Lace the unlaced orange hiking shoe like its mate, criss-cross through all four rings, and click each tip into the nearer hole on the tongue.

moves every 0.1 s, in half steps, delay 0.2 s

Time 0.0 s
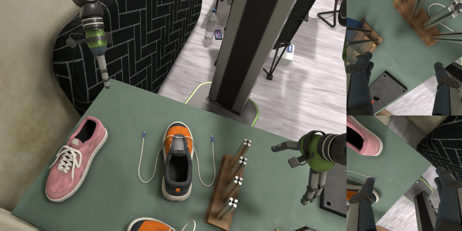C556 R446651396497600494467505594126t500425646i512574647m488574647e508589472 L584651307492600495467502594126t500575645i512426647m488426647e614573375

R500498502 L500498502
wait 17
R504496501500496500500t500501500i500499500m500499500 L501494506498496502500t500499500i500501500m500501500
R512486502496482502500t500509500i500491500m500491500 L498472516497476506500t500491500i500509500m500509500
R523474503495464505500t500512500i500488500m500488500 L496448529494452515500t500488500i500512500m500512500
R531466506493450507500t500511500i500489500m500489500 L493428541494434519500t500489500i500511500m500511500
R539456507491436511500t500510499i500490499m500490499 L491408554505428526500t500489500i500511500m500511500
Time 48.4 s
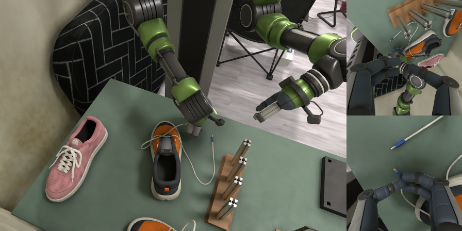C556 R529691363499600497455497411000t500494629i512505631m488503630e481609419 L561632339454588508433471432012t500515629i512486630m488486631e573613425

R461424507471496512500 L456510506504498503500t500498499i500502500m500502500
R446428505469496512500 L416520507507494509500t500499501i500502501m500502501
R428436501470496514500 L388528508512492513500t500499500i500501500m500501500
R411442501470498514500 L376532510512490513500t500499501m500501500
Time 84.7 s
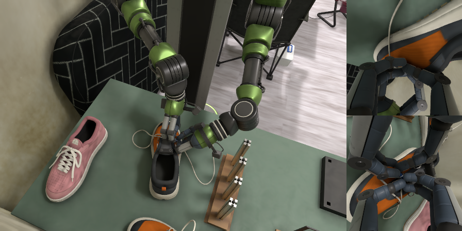C556 R505675341491570429464431437000t500495629i512507632m488504630e466613447 L511677341436575519445473421000t500505629i512495630m488494631e577613424

Lt500501500i500499500m500499500
Lt500502500i500498500m500498500
Lt500504500i500496500m500496500
Lt500505500i500495500m500495500
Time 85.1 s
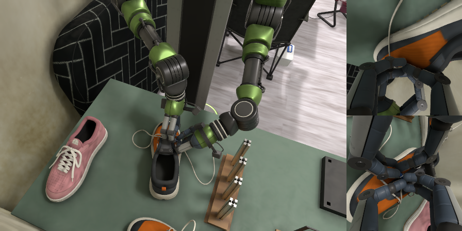C556 R505675341491570429464431437000t500495629i512507632m488504630e466613447 L511677341436575519445473421000t500505629i512495630m488494631e577613424

Lt500510500i500493500m500492500
Lt500510501m500494500
Lt500510501i500496500
Lm500499500
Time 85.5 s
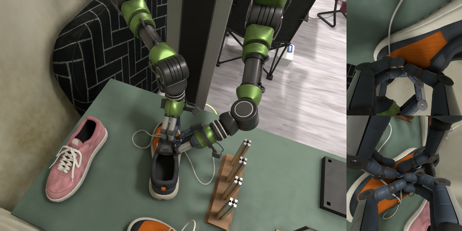C556 R505675341490570429464431437000t500496629i512507632m488504630e466613447 L511677341436575519445473421003t500510628i512490630m488489631e577613424

Lt500506502
hold
Lt500504502i500499500
hold
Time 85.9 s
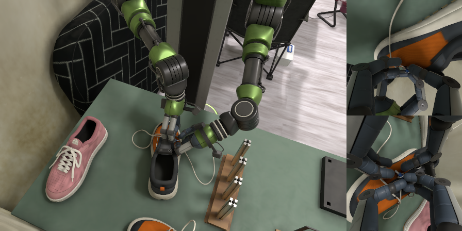C556 R505675341490570429464431437000t500496629i512507632m488504630e466613447 L511677341436575519445473421013t500517628i512487630m488486631e577613424

Lt500503503
hold
Lt500502503
hold
L500500502t500497501i500503500m500503499
L508496501t500499500i500501500m500502499
L516492502t500496498i500503499m500504498
L523484505500502498500t500496498i500503499m500504499
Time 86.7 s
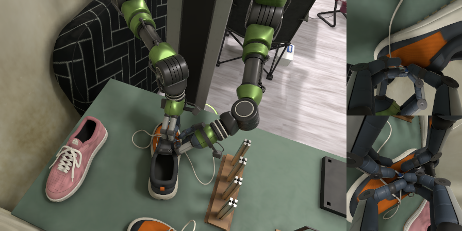C556 R505675341491570429464432437000t500496629i512507632m488504630e466613447 L511677341436575519445473421011t500515630i512487630m488487631e577613424

L526476511
L526470513499504496500t500501501i500499501m500499501
L522472515t500499500i500501500m500500501
L513480510t500501501i500500501m500499501
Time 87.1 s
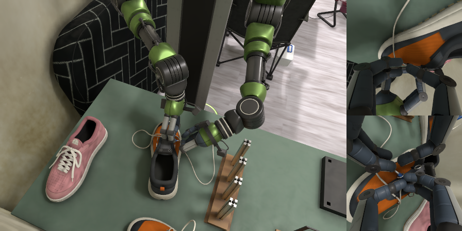C556 R505675341491570430464432437000t500496629i512507632m488504630e466613447 L515674342437575519444474421004t500511628i512489629m488491629e577613426

Lt500500501
hold
hold
hold
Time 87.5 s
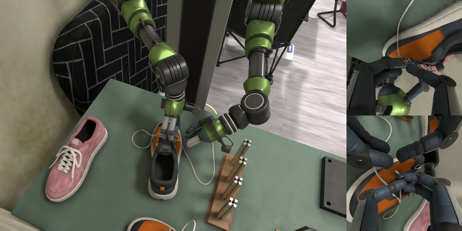C556 R505675341491570430464432437000t500496629i512507632m488504630e466613447 L517671343438576520443474422006t500512629i512489630m488490630e577613428

hold
L494508501498492502500t500499500
L490516499497482504500
L486524498495476509500
L484524498493474509500
L484522498493476509500
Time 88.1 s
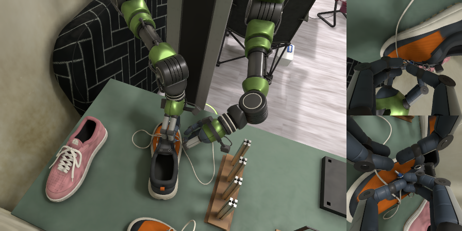C556 R505675341491570430464432437000t500496629i512507632m488504630e466613447 L516673343436575516448473419005t500512629i512489630m488490630e577613429

L484518498495480507500
L486514500497486504500
L486510500
L486504500
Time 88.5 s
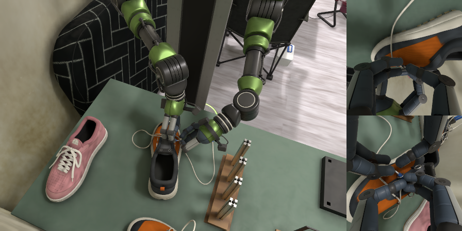C556 R505675341491570429464432437000t500496629i512507632m488504630e466613447 L513676342431572505460468414005t500511629i512489630m488490630e579612432

L486502500
L490500501
hold
hold
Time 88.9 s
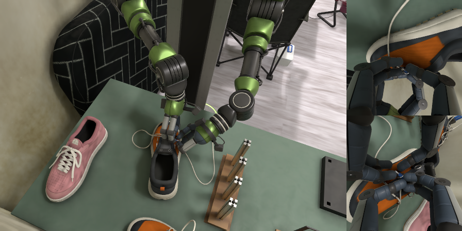C556 R505675341491570430464432437000t500496629i512507632m488504630e466613447 L510677341431572503462467413005t500511629i512489630m488490630e579612432

Lt500497501i500504500m500504500
Lt500496500i500505500m500505500
Lt500496500i500505500
Lt500499500i500501500m500501500
Lt500498499i500501499m500501499
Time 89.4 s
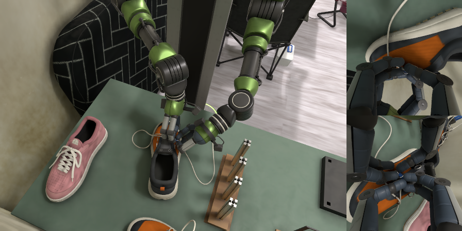C556 R505675341491570429464432437000t500496629i512507632m488504630e466613447 L510677341430572503462467413000t500509629i512492631m488492631e579612432

Lt500497497i500501498m500502498
hold
Lt500497498i500502499m500503498
Lt500498500
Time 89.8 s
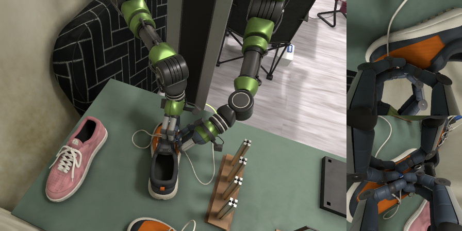C556 R505675341491570430464432437000t500496629i512507632m488504630e466613447 L510677341431572503462467413000t500506628i512494629m488493630e579612432

hold
hold
Lm500504499
hold
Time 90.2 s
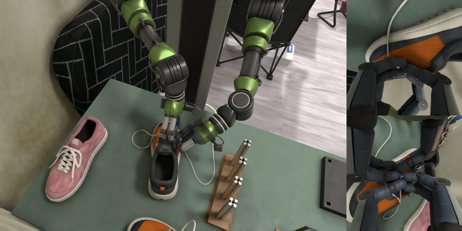C556 R505675341491570430464432437000t500496629i512507632m488504630e466613447 L510677341431572503462467413000t500506628i512495629m488493630e579612432

Lt500498499m500504498
Rt500503498
Rt500500499i500497498m500500499
Rt500494500i500503498m500506500
Rt500490500i500507498m500510500
Rt500490501i500507499 Lm500504498
Ri500506500m500507501
Ri500503500m500503500
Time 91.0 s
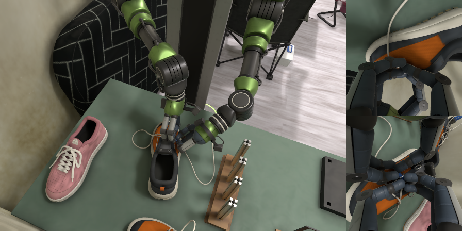C556 R505675341491570430464432436000t500491629i512509630m488508630e466613447 L510677341430572503462467413000t500505628i512495629m488493631e579612432

Rt500499500i500501500
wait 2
L502500502502502498500
L506500503503504494500
L508498503503506490500
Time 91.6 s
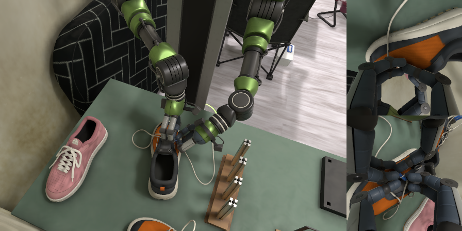C556 R505675341491570429464431437012t500485630i512515630m488514630e466613447 L510677341431572503462467413000t500505628i512495629m488493631e579612432

L510498503502508488500i500502500
L510498501502508488500
L510498501501508490500
L506498501501504492500
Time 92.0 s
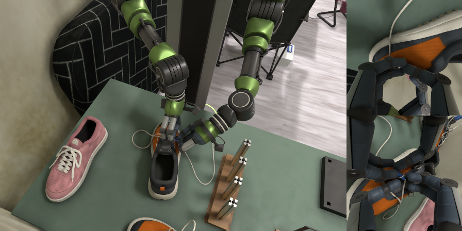C556 R505675341491570430464432437013t500485630i512515630m488514630e466613447 L511678342434575506458470414000t500505628i512495629m488494630e579612431

hold
hold
hold
hold
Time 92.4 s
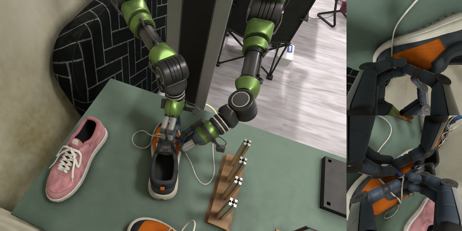C556 R505675341491570430464432437013t500485630i512515630m488514630e466613447 L513678342438578509454473415000t500505628i512496630m488494630e579613430

R496498502t500505500i500495500m500495500
R494498503
Rt500505500
Rt500505500i500495500m500495500 L500500502
Rt500505500i500495500m500495500
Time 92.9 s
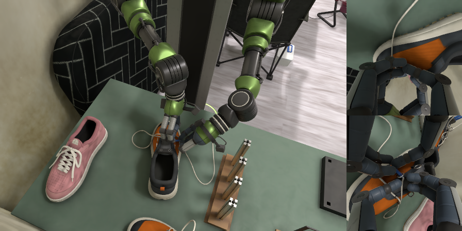C556 R504675341491570429464432436007t500488630i512512630m488511630e466613447 L513678342439578509454473415000t500505628i512496630m488494630e579613430

Rt500505500i500495500m500495500
Rt500505500i500495500m500495500 Lm500504497
Rt500505500i500495500m500495500
Ri500495500m500495500
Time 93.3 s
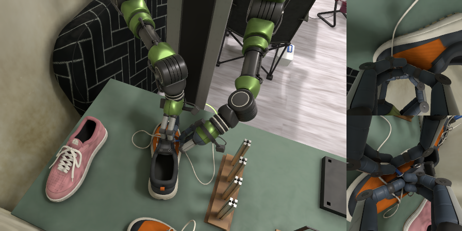C556 R504675341491570429464431437000t500493630i512507630m488506631e466613447 L513678342439578509454473415000t500505628i512496630m488494630e579613430

Rt500502499i500499499m500499499 Lt500498500
Rt500504497i500497498m500497498
R500500502
hold
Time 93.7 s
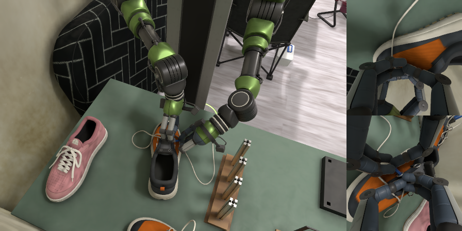C556 R504675341491570429464431437000t500495631i512505632m488503632e466613447 L513678342439578509454473415000t500505628i512496630m488494630e579613430

Lm500504498
L500498502t500499499m500502499
Lt500501500i500499500m500499500
Lt500502500i500498500m500498500
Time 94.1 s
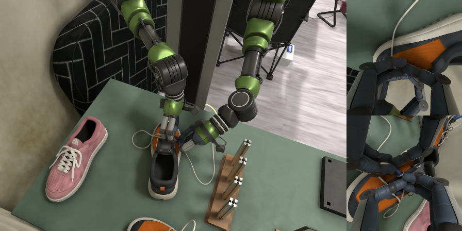C556 R504675341491570429464432437000t500496630i512505631m488504631e466613447 L513678342439578509454473415000t500505629i512496630m488494630e579613430

Lt500503500i500497500m500497500
Lt500504500i500496500m500496500
Lt500508500i500492500m500493500
hold
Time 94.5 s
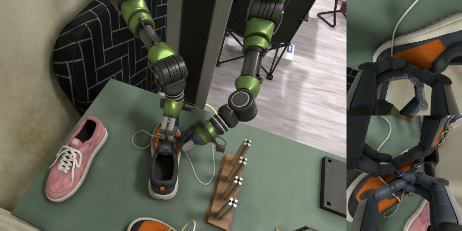C556 R504675341491570429464432437000t500496630i512505631m488504631e466613447 L513678342439578509454473415000t500507629i512495630m488493630e579613430

Rt500504498i500496498m500496498
hold
Rt500505497 Lt500501500
Ri500496498m500496498
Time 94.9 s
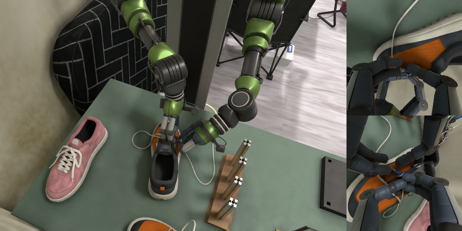C556 R504675341491570429464432437000t500496630i512505631m488504631e466613447 L513678342439578509454473415010t500514629i512487630m488486630e579613430

Rt500505497i500495498m500495498
hold
hold
hold
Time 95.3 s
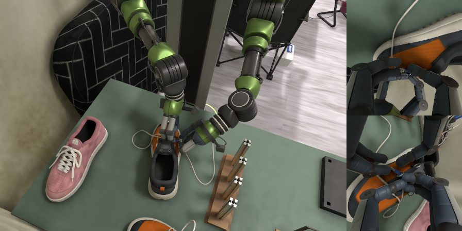C556 R504675341491570429464432437000t500497630i512504631m488503631e466613447 L513678341439578509454473415012t500515629i512486630m488486630e579613430

hold
hold
hold
hold
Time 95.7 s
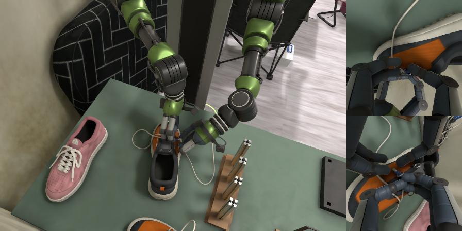C556 R504675341491570429464432437000t500497630i512504631m488503631e466613447 L513678342439578509454473415012t500515629i512486630m488486630e579613430

hold
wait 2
L494496503507496505500t500498500i500501500m500502500
Rt500503498i500497498m500497498 L488496504511490509500t500498499m500501500
L484496502511490507500t500498500m500502500
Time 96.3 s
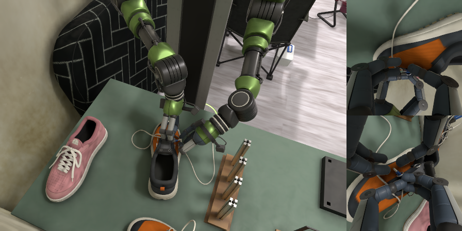C556 R504675341491570429464432437000t500497630i512504631m488503631e466613447 L513678342438578509454474415012t500515629i512486630m488486630e579613430

Rm500498498 L486498502t500498499i500501500
Rt500503498i500497499 L490498501t500501501i500499501m500500501
Lt500499500i500501500m500501500
Lt500501501
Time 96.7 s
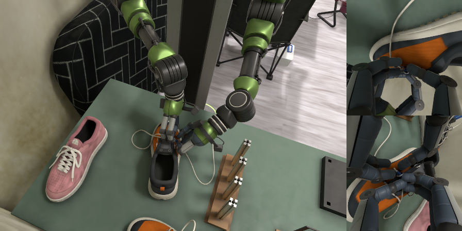C556 R504675341491570430464432437000t500496630i512504631m488503631e466613447 L510677341435576510459477412008t500513629i512487630m488487630e579613430

Rt500502498m500498499 Lt500501502i500501500
Rt500503497i500496498m500497498
Rt500505497m500496498 Lt500502502
Rt500505497i500496497
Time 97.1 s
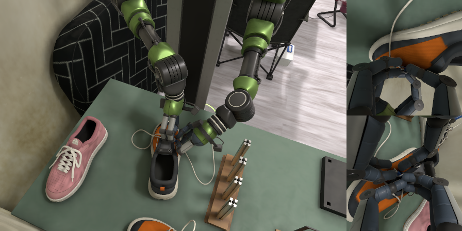C556 R504675341491570429464432437000t500496630i512504631m488504631e466613447 L510677341435576510459477412007t500512629i512488630m488488630e579613430

Rt500505497m500495498 Lt500503502
hold
Ri500496498
Rt500504498m500496498 Lt500504502
Rt500502499i500497499m500498499
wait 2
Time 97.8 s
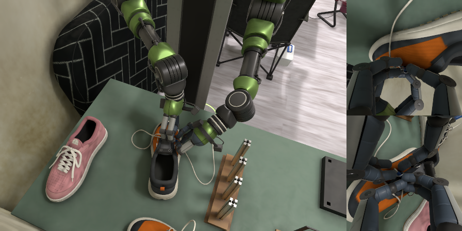C556 R504675341491570429464432437000t500497629i512504631m488503631e466613447 L510677342435576510459477412007t500512629i512488630m488488630e579613430

Rt500502498
Lt500504502
Rm500498499
hold
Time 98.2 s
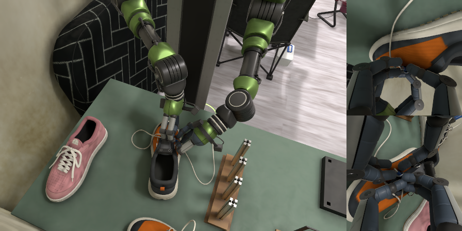C556 R504675342491570429464432437000t500496630i512504631m488503631e466613447 L510677342435576510459477412008t500513629i512488630m488488630e579613430

hold
Lt500504503
hold
Rm500499499
hold
Lt500505503
hold
Rt500502498
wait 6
Rt500501499
hold
hold
Lt500502502i500501500m500501500
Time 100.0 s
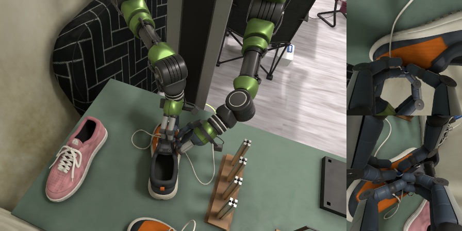C556 R504675342491570429464431437000t500496629i512504631m488504631e466613447 L510677342435576510459477412008t500513629i512488630m488488630e579613430

Lt500496501i500505500m500505500
Rt500503498m500498499 Lt500495500
Rt500505497i500496497m500496498 Lt500495500i500505500m500505500
Lt500495500i500505500m500505500
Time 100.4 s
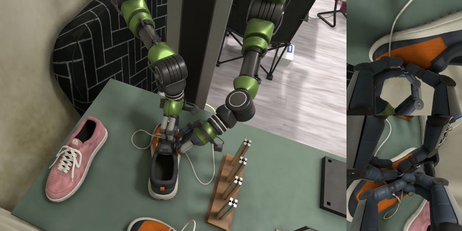C556 R504675341491570429464432437000t500496629i512504631m488504631e466613447 L510677341435576510459477412004t500511630i512490630m488490630e579613430

Rt500505498i500496498 Lt500499499i500500499m500501499
Lt500498498i500500499m500502498
hold
Lt500496498i500502499m500504498
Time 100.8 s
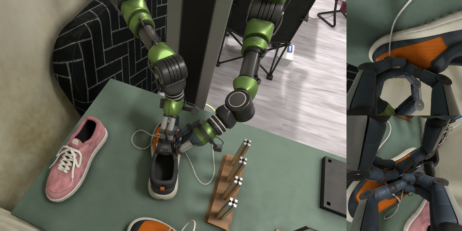C556 R504675341491570429464432437000t500497629i512504631m488503631e466613447 L510677342435576510459477412000t500508630i512494630m488492631e579613430

Rt500504498 Lt500497499i500502500m500504499
Rt500503498i500497498
Rt500502499i500497499m500498499
hold
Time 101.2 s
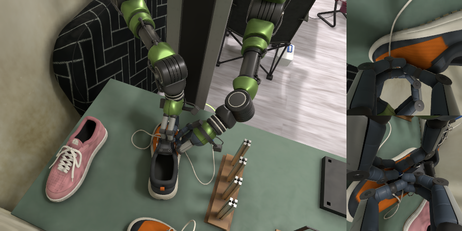C556 R504675341491570429464432437000t500497629i512504631m488503631e466613447 L510677342435576510459477412000t500506629i512495629m488493630e579613430

hold
Rt500502499i500497499
Rm500498499 Lt500499500
Li500499500m500503499
Rt500501498
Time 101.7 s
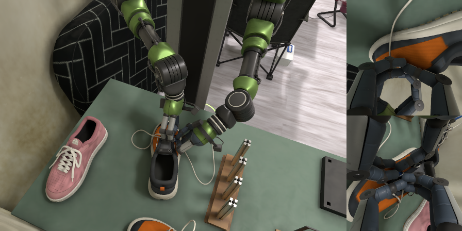C556 R504675342491570429464432437000t500497629i512504631m488504631e466613447 L510677342435576510459477412000t500506629i512495630m488493631e579613430

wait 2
Ri500498499m500499499
Rt500497500i500501499m500503500
Rt500491500i500507499m500509500
Rt500487500i500510499m500512500
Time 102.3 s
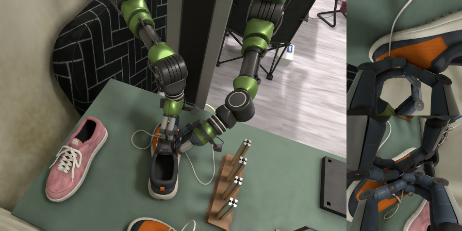C556 R504675342491570429464432437000t500496629i512504631m488503631e466613447 L510677342435576510459477412000t500507629i512494630m488493631e579613430

Ri500509500
Rt500494500
Rm500502500
Rt500500501
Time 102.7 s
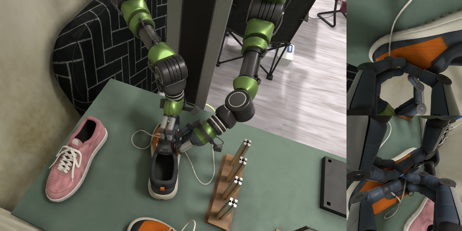C556 R504675341491570430464432436013t500484629i512513630m488514631e466613447 L510677342435576510459477412000t500507629i512494630m488493631e579613430

Rt500501501
Rt500502501m500499500 Li500501500m500504498
hold
Rt500501500
hold
L502500502500502500500
Rt500499500 L504498501500506500500m500504497
L506498501500508500500t500498499
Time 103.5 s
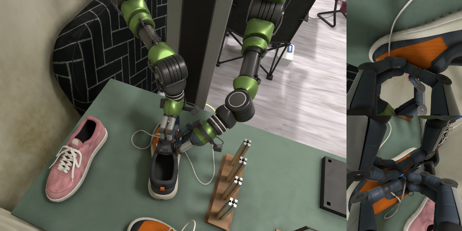C556 R504675341491570429464431437012t500485630i512515631m488515631e466613447 L510677342435576510459477412000t500507629i512495630m488493631e579613430

L508498503500510500500
L508498503500510500500
L508498503500510500500i500501499
L506496503500508500500m500504497
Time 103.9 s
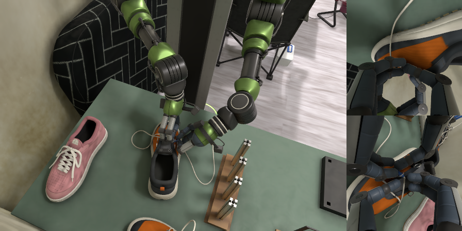C556 R504675341491570430464432437013t500484630i512515631m488514631e466613447 L511677342436576513455477414000t500507629i512495630m488493631e578613429

hold
Li500501500
hold
hold
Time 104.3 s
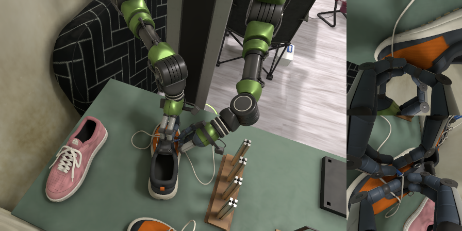C556 R504675341491570429464431437013t500484630i512515631m488514631e466613447 L512677342437576516451477416000t500507629i512495629m488493630e578613428

hold
Lm500505497
L500500502
L502500502t500497499
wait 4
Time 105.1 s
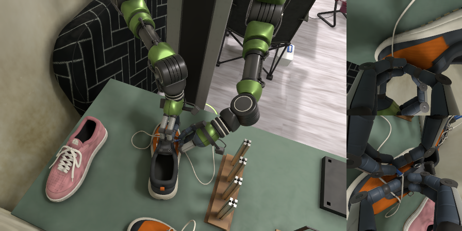C556 R504675341491570429464431437013t500484630i512515631m488514631e466613447 L512677342437576516451477416000t500506629i512495630m488493630e578613427

hold
hold
hold
hold
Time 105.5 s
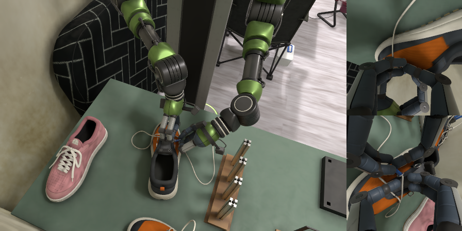C556 R504675341491570429464431437013t500484630i512515631m488514631e466613447 L512677342437576516451477416000t500506629i512495630m488493630e578613427

hold
Lt500496498i500502500m500504499
hold
Lt500498499i500501500m500502500
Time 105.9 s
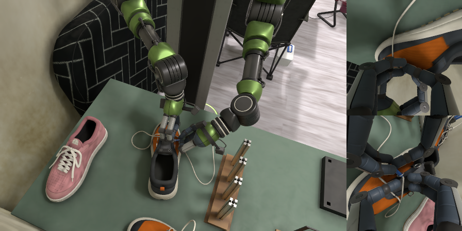C556 R504675341491570429464431437013t500484630i512515631m488514631e466613447 L512677342437576516451477416000t500506629i512495630m488494630e578613427

L504498501m500502499
L508498503
L510498503
L510500503
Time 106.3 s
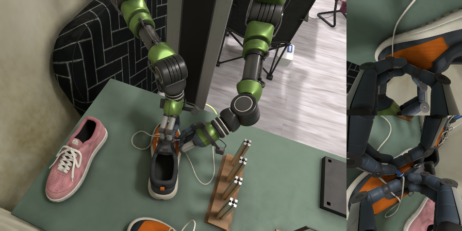C556 R504675341491570429464431437013t500484630i512515631m488514631e466613447 L513677342437576516451477416000t500506629i512496630m488495631e578613428

L506500503
hold
hold
hold
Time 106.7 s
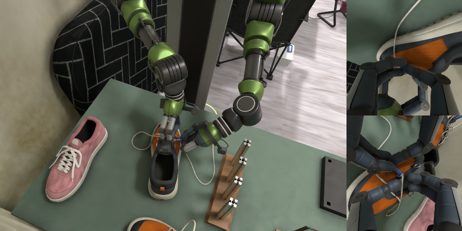C556 R504675341491570429464431437013t500484630i512515631m488514631e466613447 L514677342436576516451477416000t500505629i512496630m488495631e578613428

L500500502
R501500504 L500504500
R501500506 L496504501
L494502499
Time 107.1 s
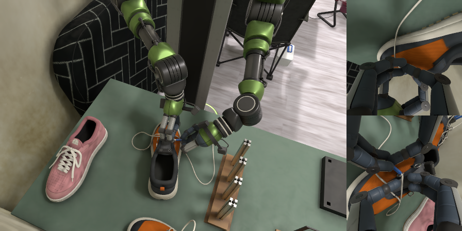C556 R504675341491570429464431437013t500484630i512515631m488514631e466613447 L514677342437576516451477416000t500505629i512496630m488494631e578613428

R501498506 L492500499
L492498499
hold
hold
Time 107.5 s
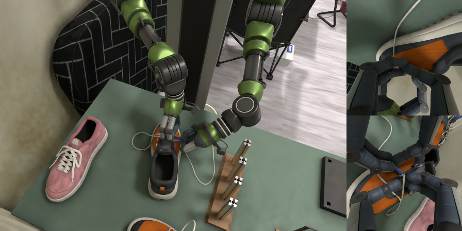C556 R504675342491570429464431437013t500484630i512515631m488514631e466613447 L514678342437576516451477416000t500505629i512496630m488494631e577613427

hold
hold
hold
R496500501t500505500i500495500m500495500
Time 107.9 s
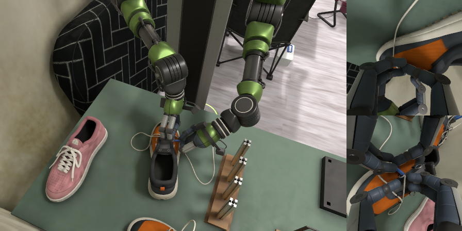C556 R504675342491570429464431437013t500484630i512515631m488514631e466613447 L513678342437576516451477416000t500505629i512496630m488494631e577613427

R494498501
Rt500505500i500495500m500495500
R496498502t500505500i500495500m500495500
Rt500505500i500495500m500495500
